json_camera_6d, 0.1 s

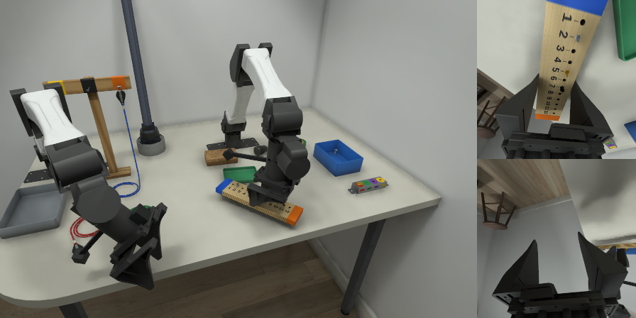R -171 219 563, 68 66 33, -6 -39 92, 75. L 52 102 772, -4 84 54, 51 -44 73, 60. Camera 536, 0 -85 -53
{"right": {"position": [-0.171, 0.219, 0.563], "rotation": [-0.734, 0.641, 0.223, -0.064, -0.393, 0.918], "gripper": 0.075}, "left": {"position": [0.052, 0.102, 0.772], "rotation": [-0.857, -0.309, 0.413, 0.514, -0.443, 0.735], "gripper": 0.060}}

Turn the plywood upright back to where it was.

{"right": {"position": [-0.171, 0.219, 0.562], "rotation": [-0.734, 0.642, 0.222, -0.065, -0.392, 0.917], "gripper": 0.075}, "left": {"position": [0.057, 0.099, 0.777], "rotation": [-0.979, -0.144, 0.145, 0.200, -0.517, 0.832], "gripper": 0.049}}
